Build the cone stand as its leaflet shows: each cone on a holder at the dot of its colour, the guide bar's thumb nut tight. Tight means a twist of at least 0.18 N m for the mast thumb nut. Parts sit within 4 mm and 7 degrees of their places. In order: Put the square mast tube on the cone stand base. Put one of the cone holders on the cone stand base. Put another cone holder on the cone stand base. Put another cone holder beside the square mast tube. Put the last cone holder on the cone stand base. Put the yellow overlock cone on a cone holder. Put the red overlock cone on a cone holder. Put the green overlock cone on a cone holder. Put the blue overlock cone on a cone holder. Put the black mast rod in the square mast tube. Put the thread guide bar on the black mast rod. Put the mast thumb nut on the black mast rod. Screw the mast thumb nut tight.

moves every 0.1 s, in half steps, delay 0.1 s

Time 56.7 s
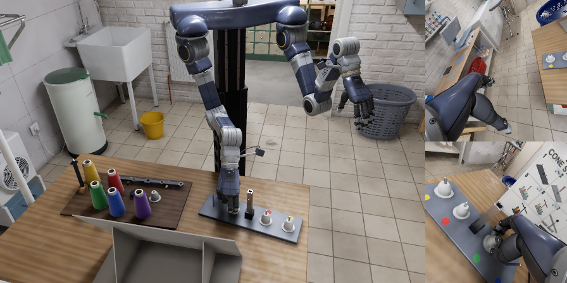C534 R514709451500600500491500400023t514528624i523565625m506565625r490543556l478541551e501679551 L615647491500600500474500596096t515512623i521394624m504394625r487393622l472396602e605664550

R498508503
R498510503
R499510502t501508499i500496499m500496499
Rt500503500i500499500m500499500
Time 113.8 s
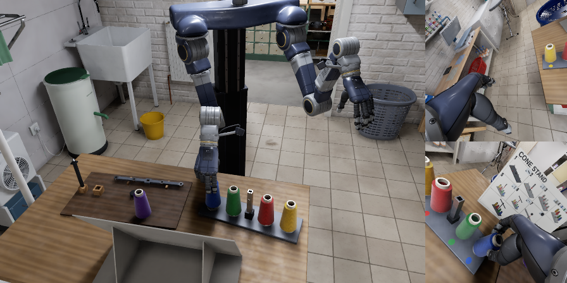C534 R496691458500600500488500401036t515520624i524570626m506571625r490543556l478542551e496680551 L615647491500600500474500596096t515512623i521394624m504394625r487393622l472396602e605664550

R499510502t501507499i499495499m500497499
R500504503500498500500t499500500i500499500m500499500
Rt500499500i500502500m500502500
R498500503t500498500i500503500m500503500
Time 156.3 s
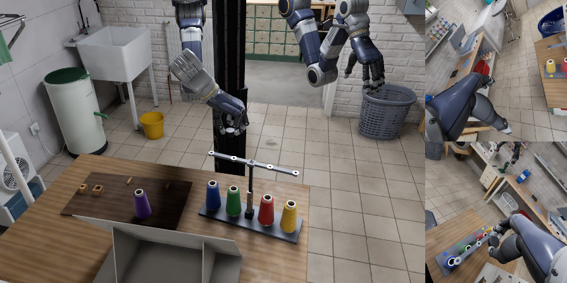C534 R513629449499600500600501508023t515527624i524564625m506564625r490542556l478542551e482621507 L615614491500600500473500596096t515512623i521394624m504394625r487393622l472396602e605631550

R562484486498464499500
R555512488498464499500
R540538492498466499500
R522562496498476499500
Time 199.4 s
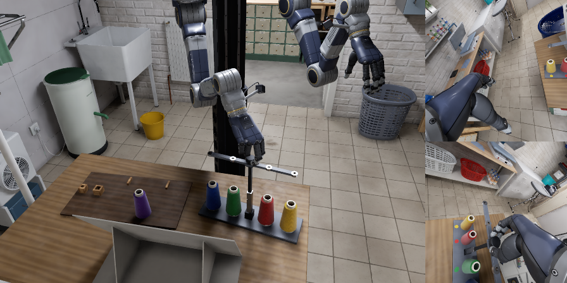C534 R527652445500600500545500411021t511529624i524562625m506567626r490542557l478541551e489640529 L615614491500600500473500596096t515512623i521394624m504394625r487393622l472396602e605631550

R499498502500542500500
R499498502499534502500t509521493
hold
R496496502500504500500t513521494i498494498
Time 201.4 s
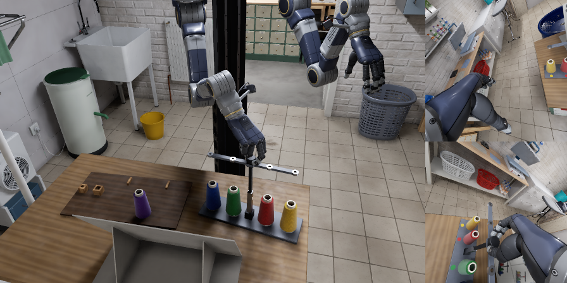C534 R527652445500600500567500426023t518527625i524564625m506566625r490543556l478542551e487638526 L615614491500600500474500596096t515512623i521394624m504394625r487393622l472396602e605631550

Rt500496500i500504500m500504500
Rt499492500i500509500m500508500r500498504l500499504
Rt498493500m500506500l500499503
Rt498496500r500498507l501498505
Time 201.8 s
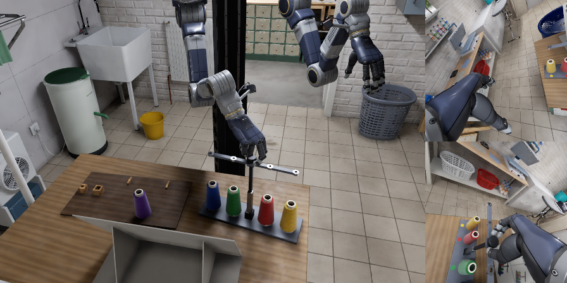C534 R527652445500600500567500426034t518522625i524570625m506572625r490543557l478541551e487638526 L615614491500600500474500596096t515512623i521394624m504394625r487393622l472396602e605631550

R500498503r500499504l500499502
Rr500500504l500500502
Rr500500502l500500502
Rr500500502
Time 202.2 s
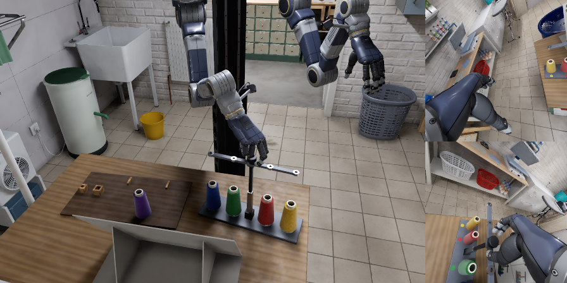C534 R527652445500600500567500426042t516518625i524575625m506575625r490541563l478540556e487638526 L615614491500600500473500596096t515512623i521394624m504394625r487393622l472396602e605631550

Rr500500502
Rl501500502
Rr500499501
hold
R499496502
R499480502l500499501
R497460508
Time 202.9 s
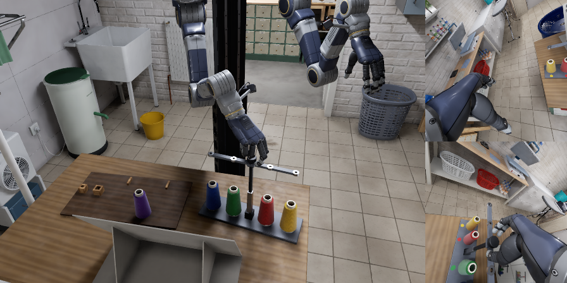C534 R527652445500600500567500426042t516518625i524575625m506575625r490540566l479540559e487638526 L615614491500600500474500596096t515512623i521394624m504394625r487393622l472396602e605631550

R488446526
R479444549
R470462572
R464482587
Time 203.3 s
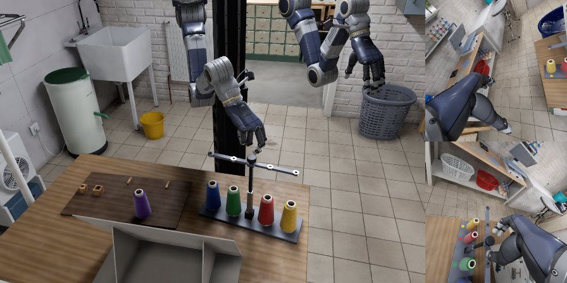C534 R525641450500600500567500426042t516518625i524575625m506575625r490540566l479539560e487638525 L615614491500600500474500596096t515512623i521394624m504394625r487393622l472396602e605631550

R461490591
R464492587
R471496570
R478498551
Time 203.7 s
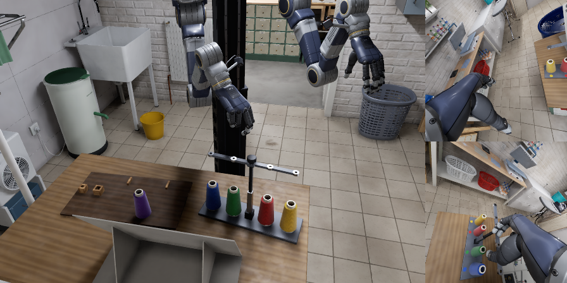C534 R518638469500600499567499426042t516518625i524575625m506575625r490540566l479539560e484644536 L615614491500600500474500596096t515512623i521394624m504394625r487393622l472396602e605631550

R487500528
hold
hold
R499498502
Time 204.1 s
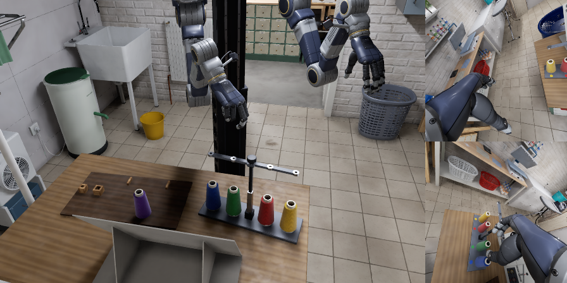C534 R515638475500600500567500426042t516518625i524575625m506575625r490540566l479539560e483645540 L615614491500600500473500596096t515512623i521394624m504394625r487393622l472396602e605631550

hold
hold
hold
hold
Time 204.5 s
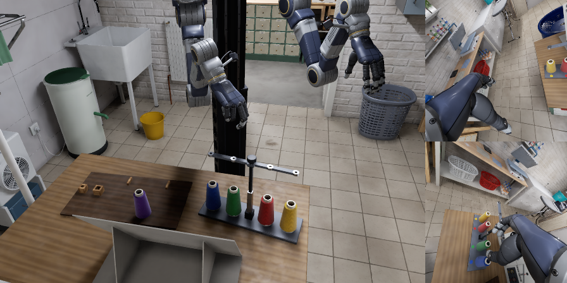C534 R515638475500600500567500426042t516518625i524575625m506575625r490540566l479539560e483645540 L615614491500600500474500596096t515512623i521394624m504394625r487393622l472396602e605631550

hold
hold
hold
hold
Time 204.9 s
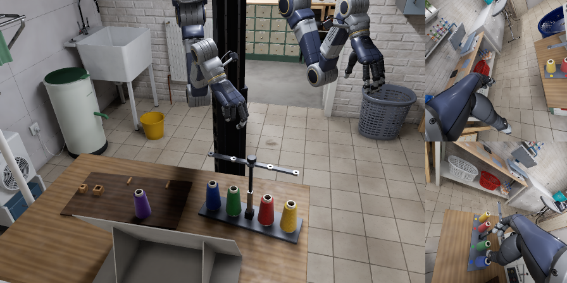C534 R515638475500600500567500426042t516518625i524575625m506575625r490540566l479539560e483645540 L615614491500600500474500596096t515512623i521394624m504394625r487393622l472396602e605631550

hold
hold
hold
hold
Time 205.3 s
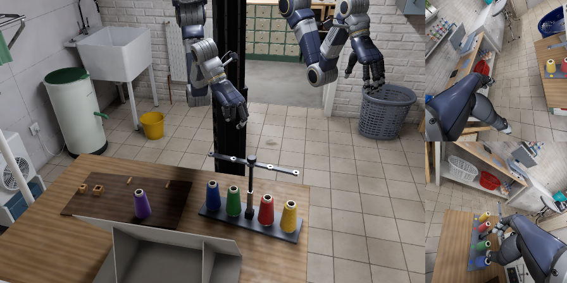C534 R515638475500600500567500426042t516518625i524575625m506575625r490540566l479539560e483645540 L615614491500600500474500596096t515512623i521394624m504394625r487393622l472396602e605631550

done
